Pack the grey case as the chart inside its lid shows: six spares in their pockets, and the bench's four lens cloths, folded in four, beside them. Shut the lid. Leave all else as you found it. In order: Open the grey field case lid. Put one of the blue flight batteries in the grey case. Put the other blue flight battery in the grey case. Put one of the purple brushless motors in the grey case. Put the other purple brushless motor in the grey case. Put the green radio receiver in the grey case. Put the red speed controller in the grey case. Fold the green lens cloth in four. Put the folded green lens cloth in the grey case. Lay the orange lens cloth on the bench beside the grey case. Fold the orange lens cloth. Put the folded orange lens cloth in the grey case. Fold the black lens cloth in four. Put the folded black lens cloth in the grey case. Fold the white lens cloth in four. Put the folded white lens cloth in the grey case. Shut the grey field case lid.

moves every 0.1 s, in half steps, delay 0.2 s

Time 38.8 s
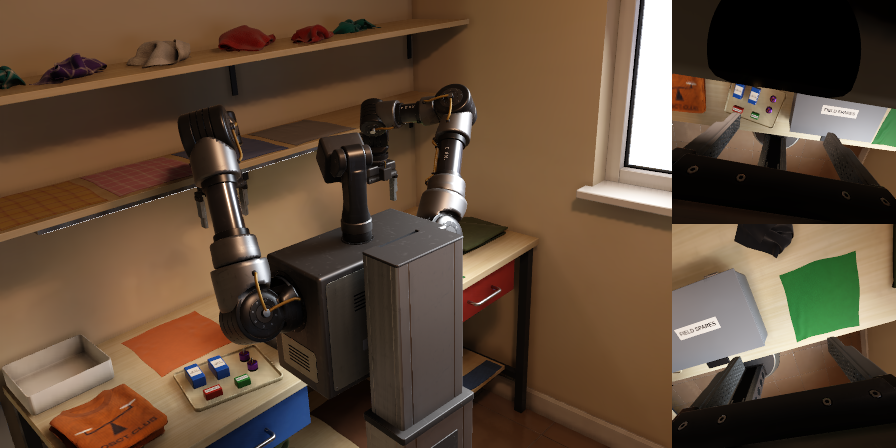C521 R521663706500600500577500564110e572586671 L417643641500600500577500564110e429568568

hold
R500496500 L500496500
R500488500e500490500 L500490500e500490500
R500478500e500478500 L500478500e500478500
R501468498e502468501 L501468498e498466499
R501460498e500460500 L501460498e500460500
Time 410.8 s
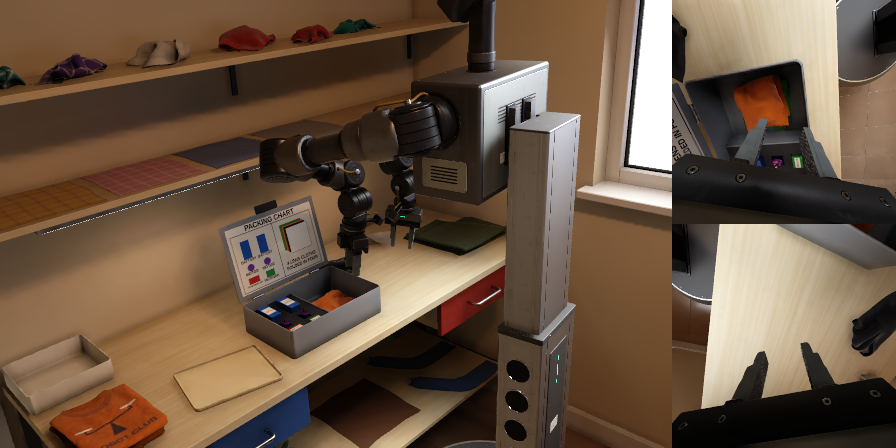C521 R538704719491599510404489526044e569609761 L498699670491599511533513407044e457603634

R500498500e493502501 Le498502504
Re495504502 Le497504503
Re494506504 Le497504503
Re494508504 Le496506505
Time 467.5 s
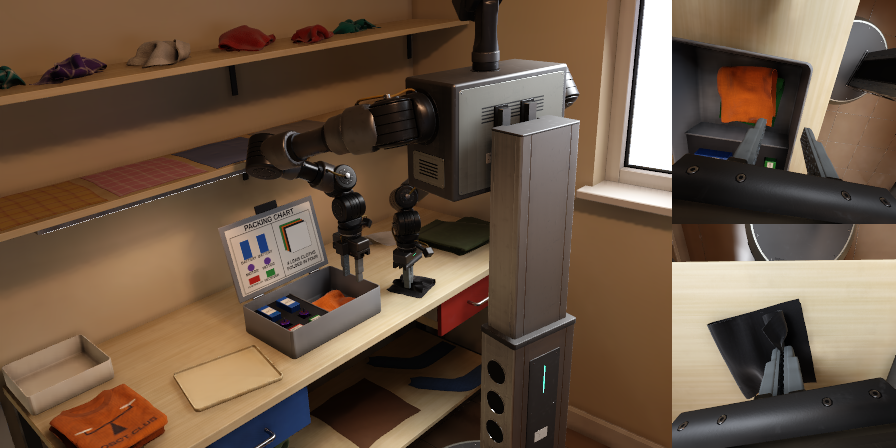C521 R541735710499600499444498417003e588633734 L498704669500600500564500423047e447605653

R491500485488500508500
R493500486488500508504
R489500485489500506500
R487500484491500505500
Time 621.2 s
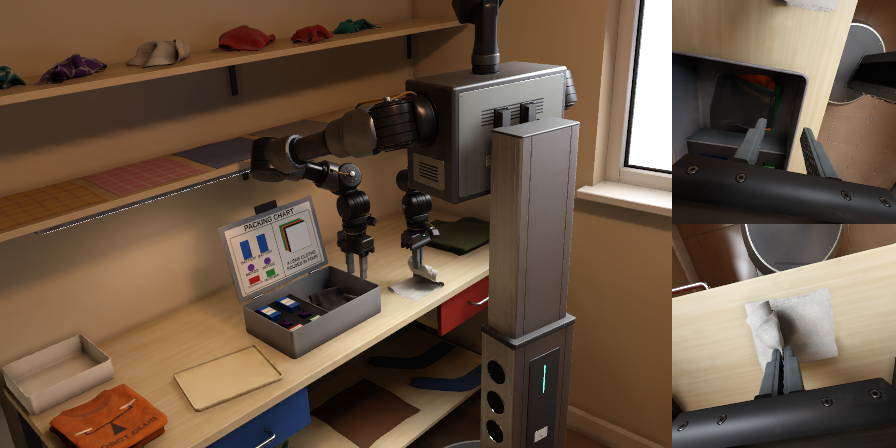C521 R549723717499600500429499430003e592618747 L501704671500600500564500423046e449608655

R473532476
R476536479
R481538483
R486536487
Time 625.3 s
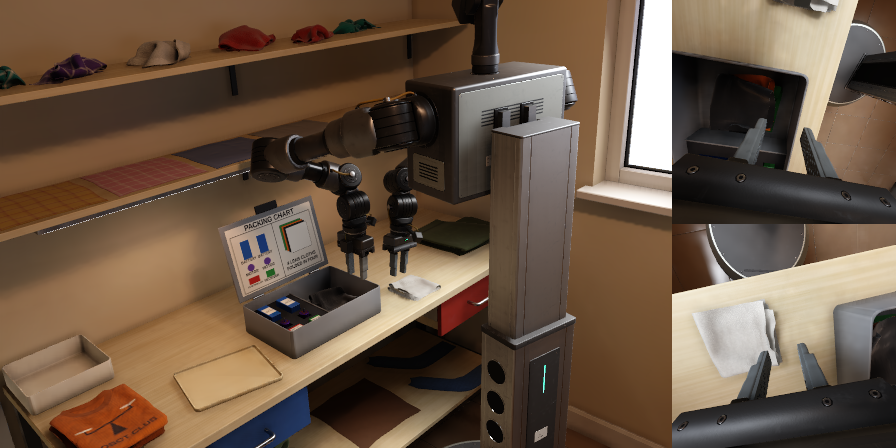C521 R534719703490599490427486433036e584620741 L501704672500600500564500423046e449608656

R539498545496536498500 L524498534
R537496542497538497500 L523500534500498500500
R533496540497536497500e540494524 L523500534501498498500
R531496539495536496500 L523502532502498496500
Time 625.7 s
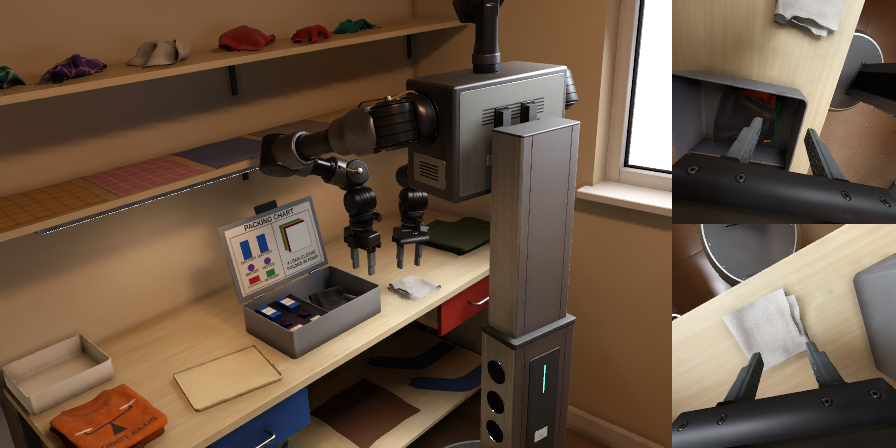C521 R543719714489599490412486454057e596620749 L507704680500600500566500424057e454607663

R528498536495536496500 L524502534504498495500
R525498533497536497500 L526502535504498495500
R521498528497536497500 L524504534502498494500
R518498525497536497500 L523506534502500494500
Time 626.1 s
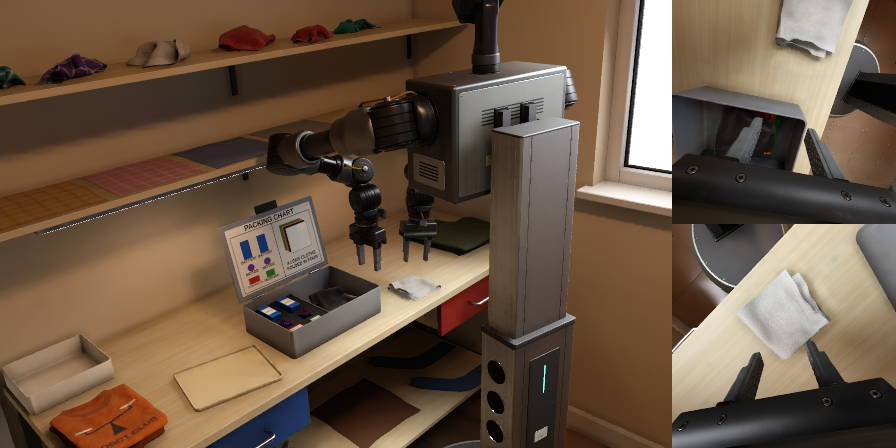C521 R549718722489599490403488480057e605619753 L511704687502600501567500425057e458608667

R510498522497536497500 L523506534504500495500
R506498518497536497500 L524506534504498495500
R503498514494536498500 L525508533505498493500
R500500511493536497500 L525510533
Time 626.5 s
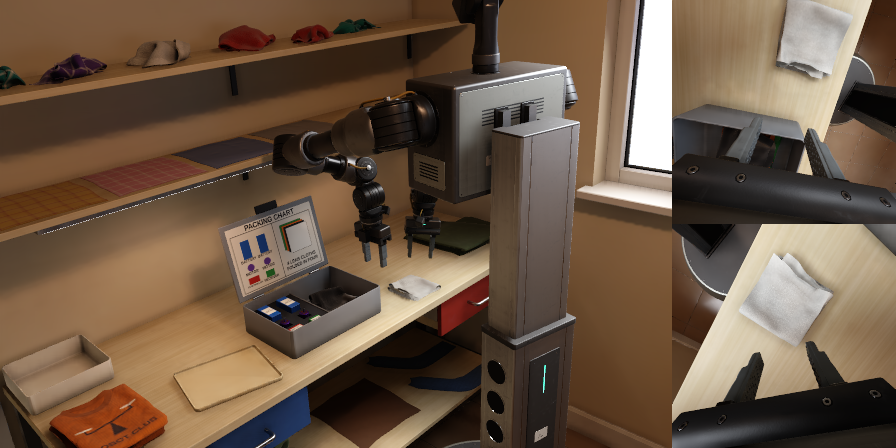C521 R553718728489599491401490506057e610620755 L516705694505600503567499426057e462610670

R497500507491536496500 L524510534504498495500
R497500507491534496500 L524510534504498495500e518504514
R496498509490536498500 L523512534502500494500
R497498507490536498500 L524512534502500494500
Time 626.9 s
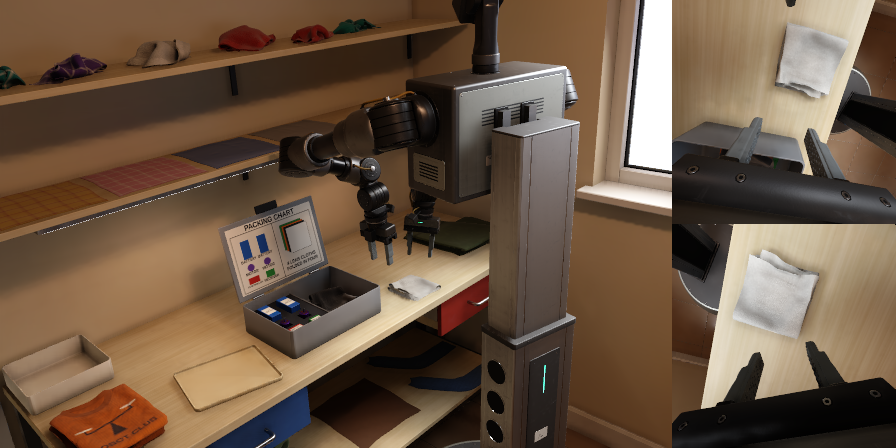C521 R553717730489599489406493532057e613622755 L522707701509599506568498427057e465612673

R497500507490536498500 L525512533504498495500
R495500507491534496500 L523512532504498495500
R493498506491534496500 L523514534504500495500
R491500505492532499500 L522514531504500495500
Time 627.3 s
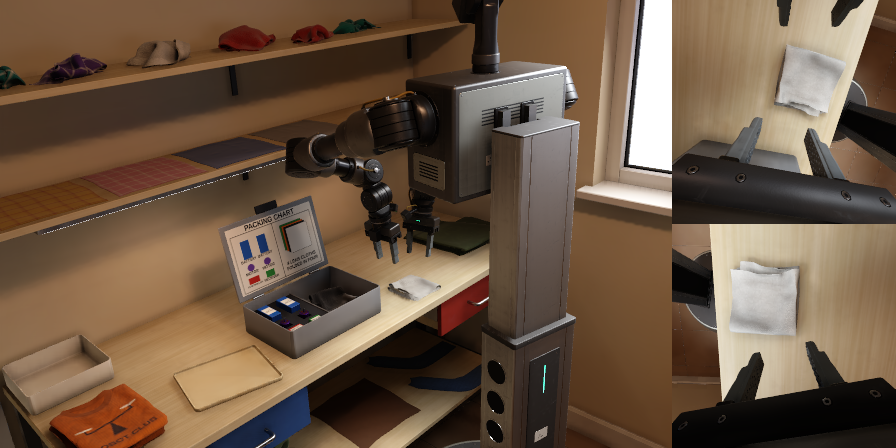C521 R552717732488598485417498556057e615624755 L526710708513599508569497427057e470614675

R497500503496522500500 L516510520
R499500502498508499500 L506502507501498498500
hold
hold
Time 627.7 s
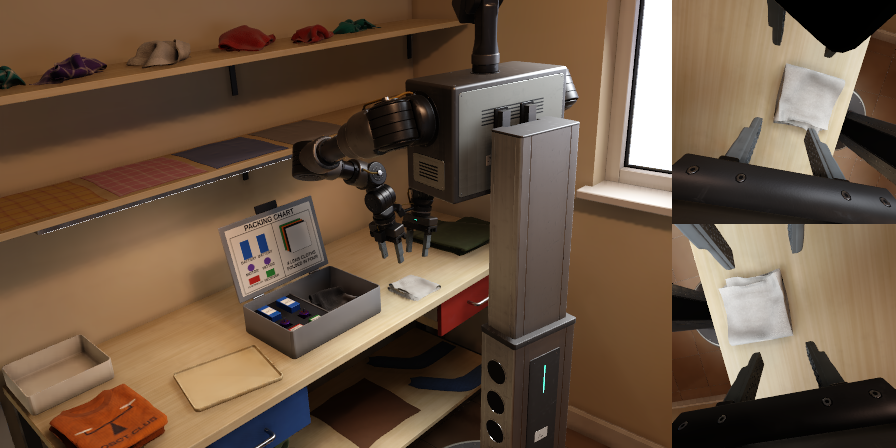C521 R551717733486597482431503572057e616625754 L531712714515598510569497427057e474617677

hold
L500500500
R504500502 L504500502500502500500 B500500502
R506500502500502500500 L506500502 B500500505
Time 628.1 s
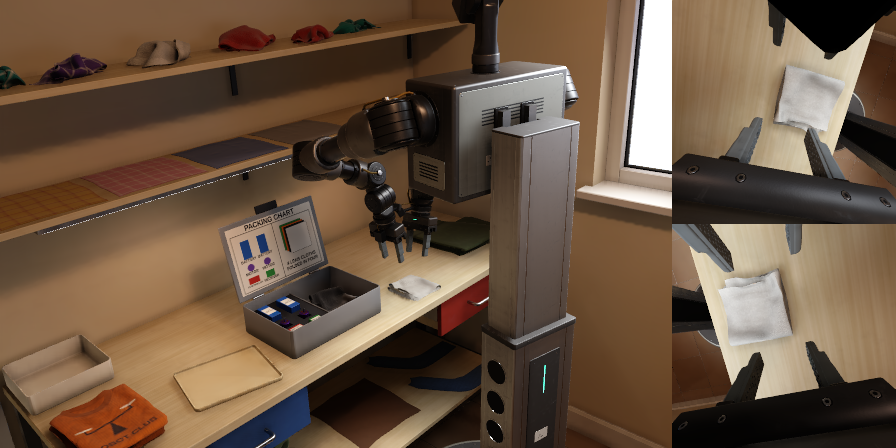C521 R551717733486597482431503572057e616625754 L531712714516598511569497428057e473617677

R506500502 L504500502 B500500508
R506500501500502500500 L503500503500502500500 B500500510
R508498501500502500500 L507500505 B500500512
R514500504500504500500 L512500507500504500500 B500500514
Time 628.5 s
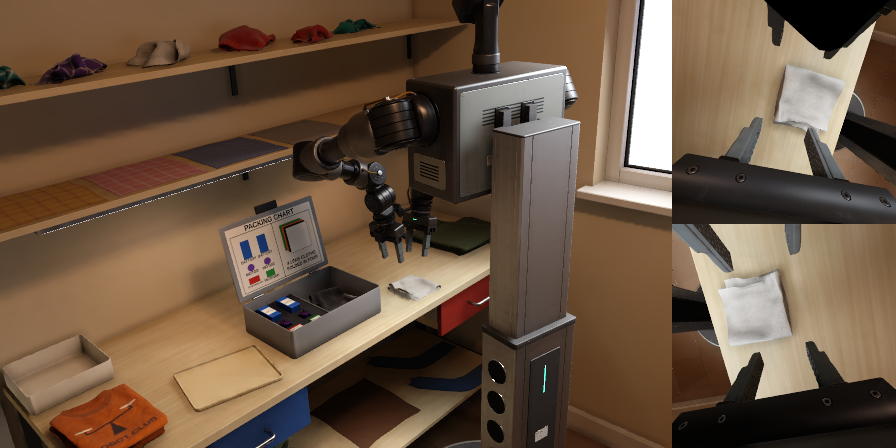C521 R551717733486597482431503572057e615625754 L530712714516598511569497428057e473617676

R519500506500504500500 L516500509500504500500 B500500516
R523500508500506500500e520494509 L519500512500506500500 B500500518
R522500509500506500500 L521498513500506500500 B500500519
R525500508500506500500 L520498515500508500500 B500500520
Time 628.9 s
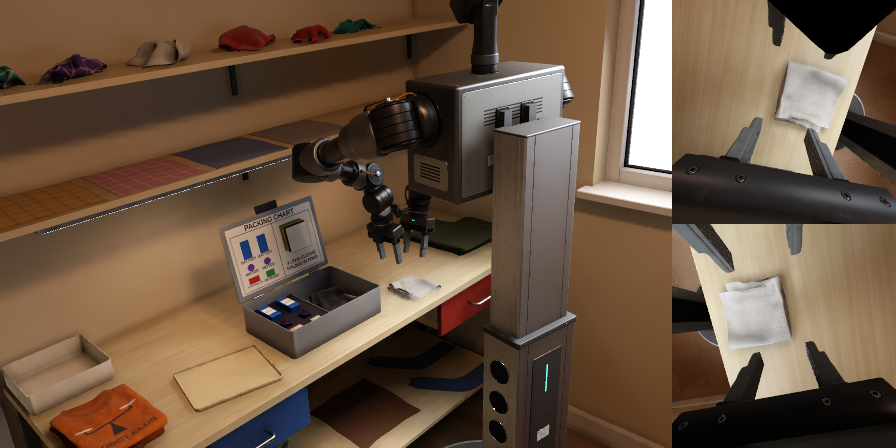C521 R549717732486597482430503571057e613625756 L529712713516598511571496429057e474617673

R528500510500508500500 L522500516500508500500 B500500522
R530498511500508500500 L525500517502508501500 B500500523
R532500511500508500500 L528500516502508501500 B500500523
R534500512500510500500 L529500519500508500500e529494523 B500500523
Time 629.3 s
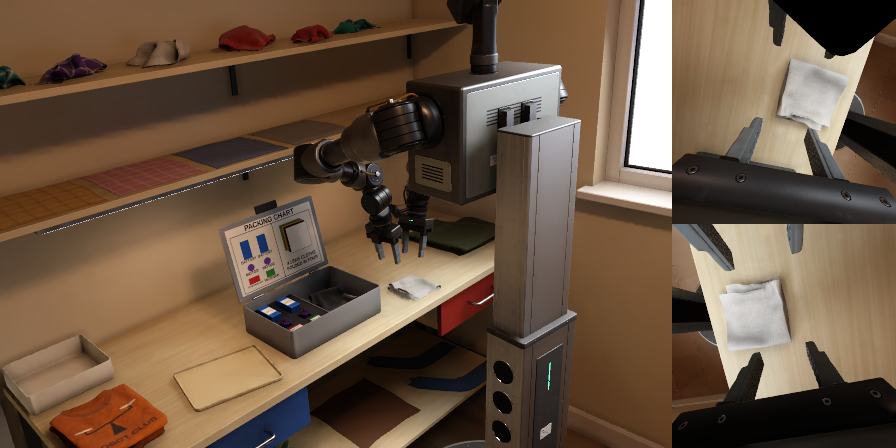C521 R547717732487597482429503570057e610625759 L528712713516598511571496430057e475617669

R536500513500510500500 L529500519500510500500 B500500523
R536500513500510500500 L530498521500510500500 B500500523
R536500513500508500500 L529500519500510500500 B500500523
R536500513500508500500 L529500519500508500500 B500500522
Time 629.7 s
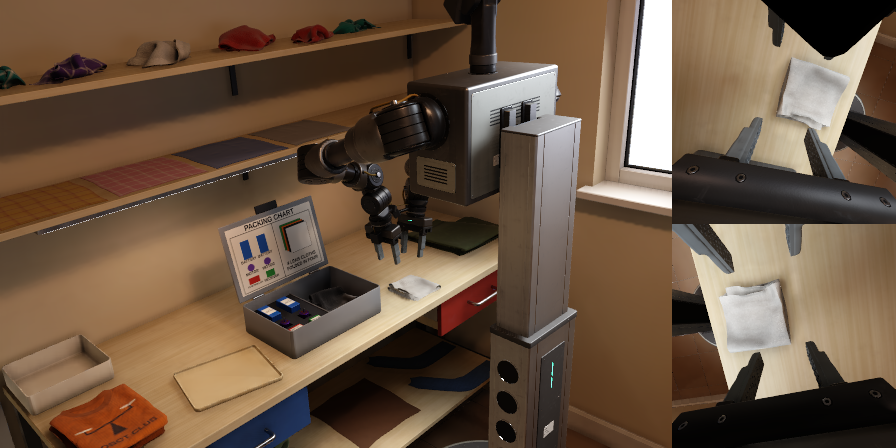C521 R547717731487597482429503570057e609624763 L527712712515598511572497430057e478616666

R534500512500510500500 L530500517500508500500 B500500521
R534500512500510500500 L529500519500510500500 B500500520
R532500511500508500500 L525500517500510500500 B500500519
R530500511500508500500 L525500517500508500500 B500500517
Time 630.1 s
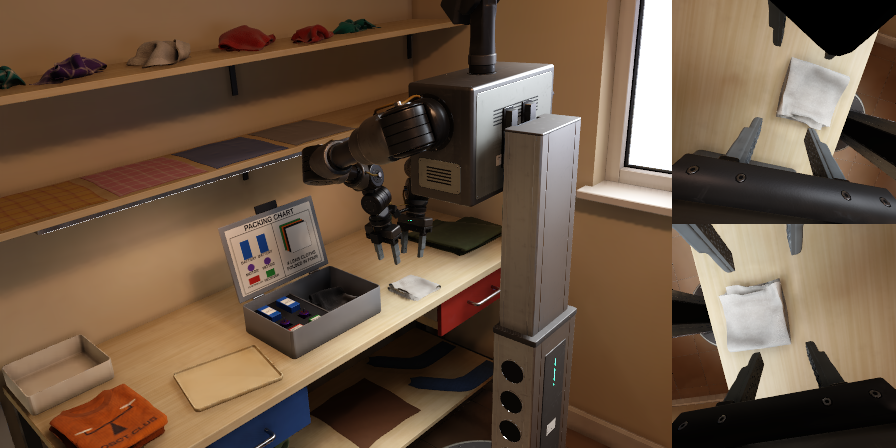C521 R547717731487597482429503570057e608624766 L527712712515598511572497430057e481616663

R528500510500508500500 L523500516500506500500 B500500515
R528500510500508500500 L522498516500506500500 B500500513
R525500508500506500500 L519498512500506500500 B500500511
R521500507500504500500 L517500512500506500500 B500500509
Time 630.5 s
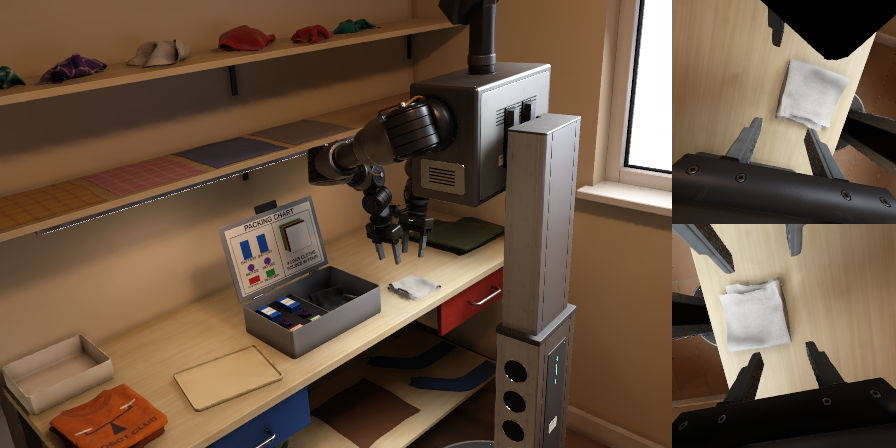C521 R548717732486597482429503570057e607624768 L528712713516598511571497430057e485616661

R517500507500504500500 L516500509500506500500 B500500507
R513500505500504500500 L512500507
R512498503 L508500506502502501500 B500500501
R510498502500502500500 L507500505500502500500
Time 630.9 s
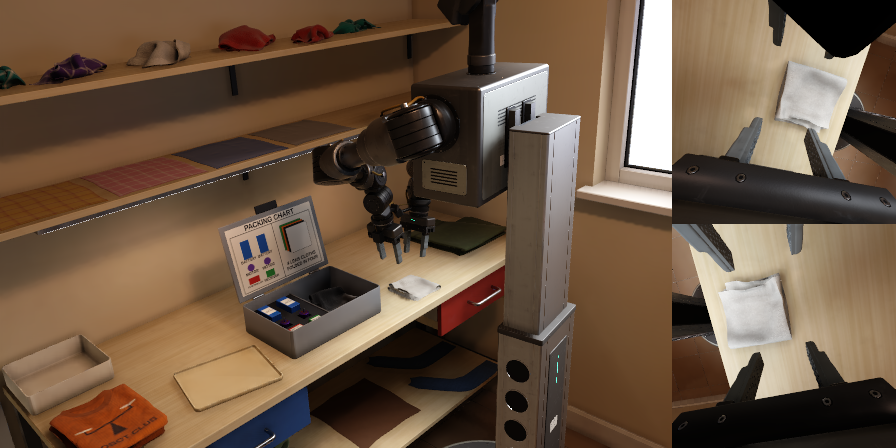C521 R549717732486597482430503571057e608623770 L529712713516598510570496429057e488616661

R507500503 L506498502500502500500
R504500502500502500500 L504498502
hold
hold
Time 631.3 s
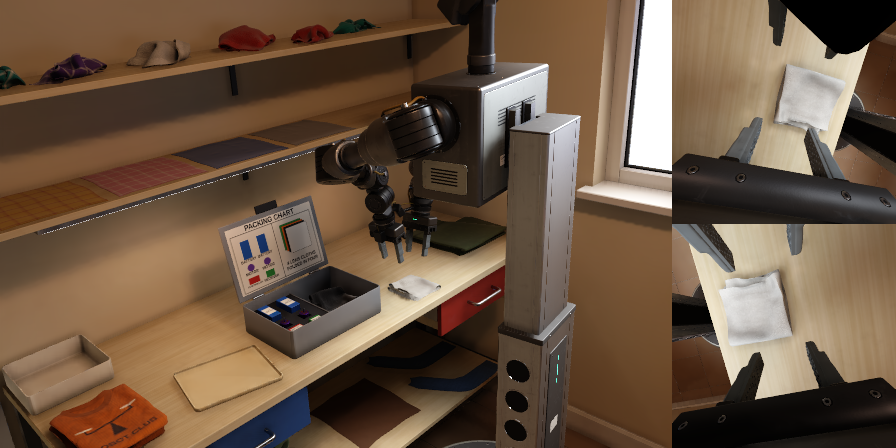C521 R551717733486597482431503572057e610623770 L530712714516598510569497428057e490616661

hold
R491514492 L502528501
R482528486 L503554503
R480542485 L506566502
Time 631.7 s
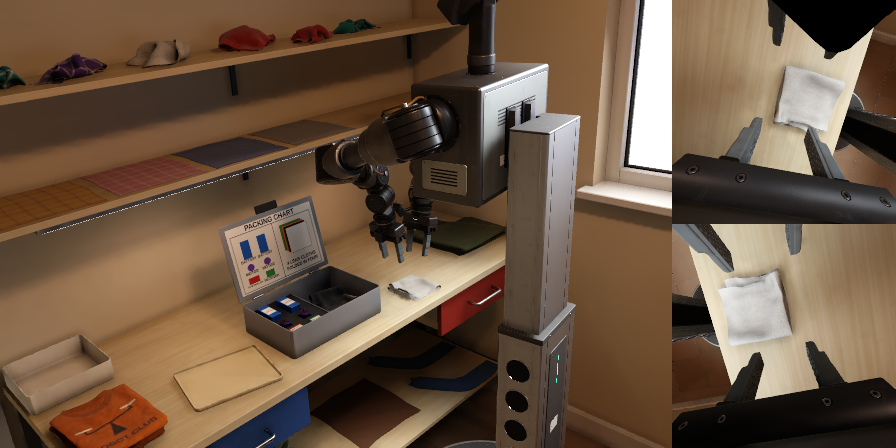C521 R551717733486597483431503573057e611623770 L531713715516598511569497428057e490616662

R481548488 L503566503
R488556488 L503566503
R489560489 L502562501
R492552492 L497552497
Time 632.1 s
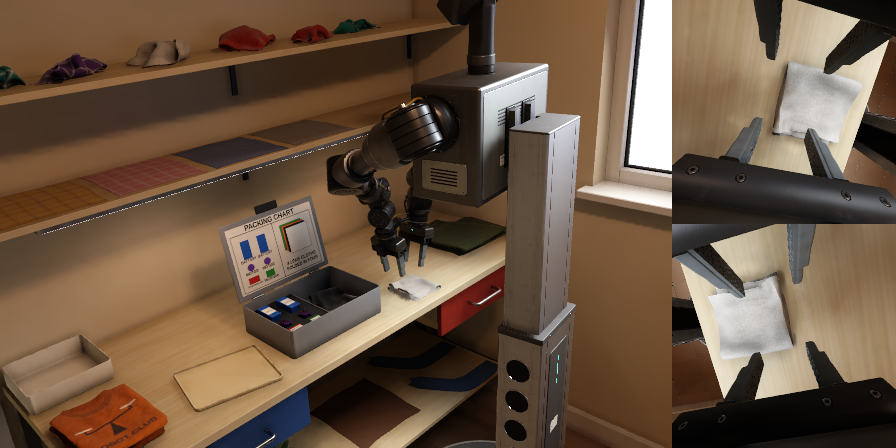C521 R547726730486597482431503573057e606628767 L531727715516598510569496428057e497624661

R493540495 L493542495
R495528496 L493530495
R496518498 L498518499
R500508500 L501508498
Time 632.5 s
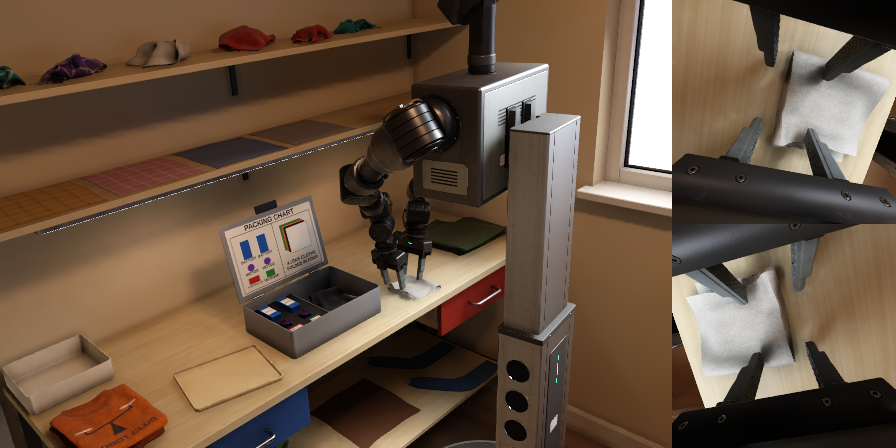C521 R546737728486597482431503572057e603635762 L531737715516598510569497428057e505630661

R503504499500500500493 L501504498500500500493
R503504497 L503504497
R504504495498500499485 L504504495500500500488
R506504496 L504504495
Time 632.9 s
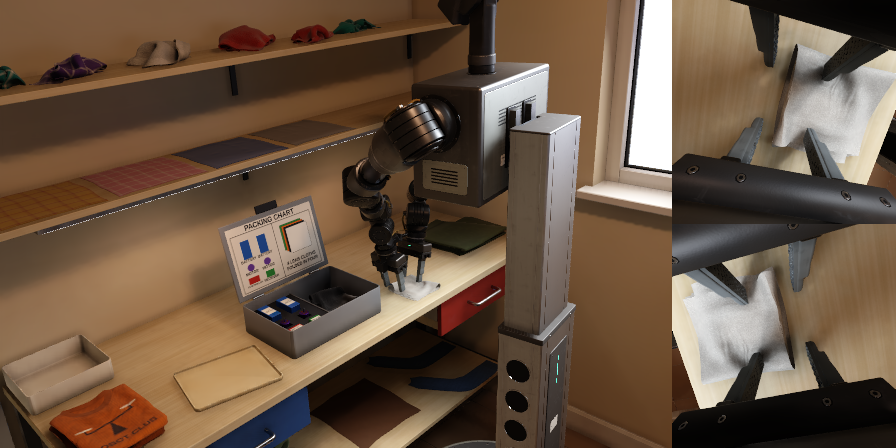C521 R545738728486597482431503573055e603636761 L531738714516598510569496428050e507632661

R506504496500500500493 L504504495500500500492
R507504494 L506504492
R507504494499500497490 L503504493498500499490
R508504492499500497490 L506504492499500497490
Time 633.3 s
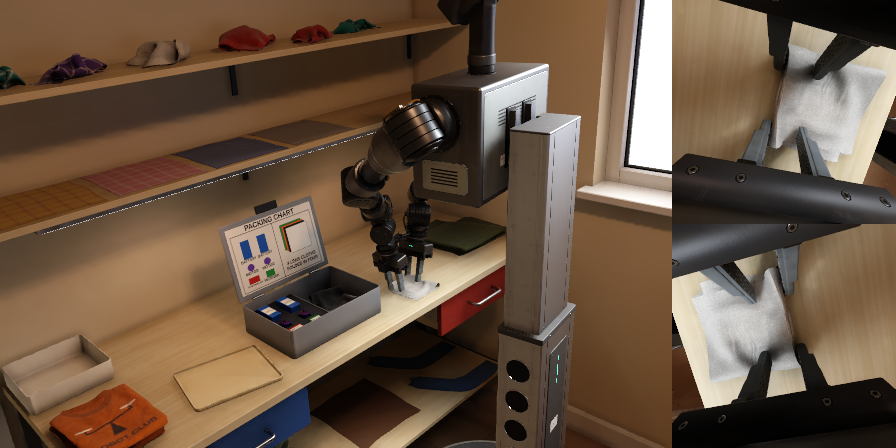C521 R546738727486597481431504573035e603636761 L532738713517598510569496427035e506632660

R507504494499500497493 L505504493499500497493
R508504492 L506504492497500497500
R507504494497500497492 L503506493496500498492
R509504493 L506504492496500498500
